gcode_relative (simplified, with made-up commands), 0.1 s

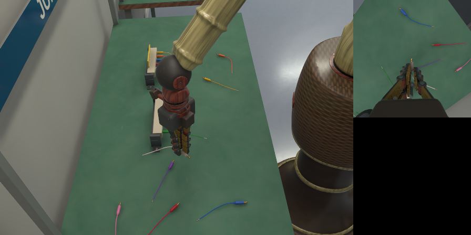R 527 381 114, 1 1 -100, 48 88 1, 8. Base. Camera 336 948 879, 22 -65 -73, -97 -25 -7

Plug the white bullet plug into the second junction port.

G91 G1 X1.0 Y-15.5 Z0.3 A-0.1 B-0.1 C-8.1 S0.0
